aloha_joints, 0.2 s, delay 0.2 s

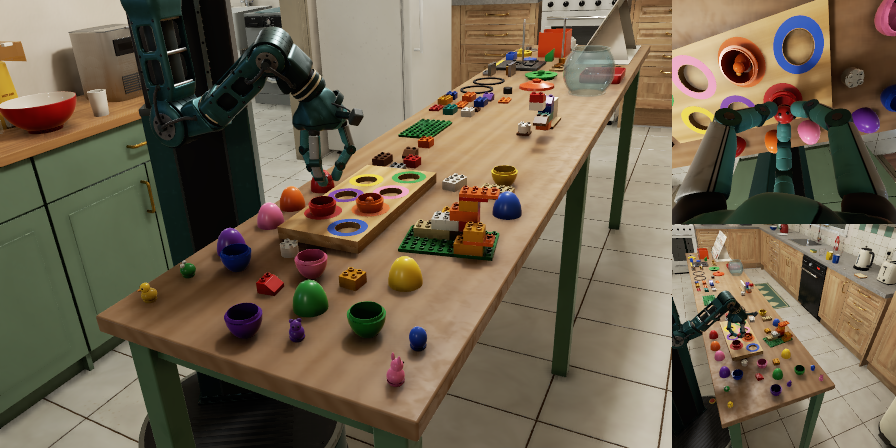R joints -61 -5 132 25 -94 147, 181 274 107, 1 1 -100, 21 -98 -1, 20, tips 0 -18 153, 16 9 153, -16 9 153. Torso joints 766. Base. Camera 1240 278 487, -91 1 -41, 4 100 -8
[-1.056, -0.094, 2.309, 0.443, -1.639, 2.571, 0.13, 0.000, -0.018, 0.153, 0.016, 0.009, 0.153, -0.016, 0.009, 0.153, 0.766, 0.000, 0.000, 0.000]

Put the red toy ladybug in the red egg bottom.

[-1.091, -0.136, 2.351, 0.435, -1.645, 2.580, 0.03, 0.000, -0.015, 0.152, 0.011, 0.006, 0.151, -0.011, 0.006, 0.151, 0.766, 0.000, 0.000, 0.000]
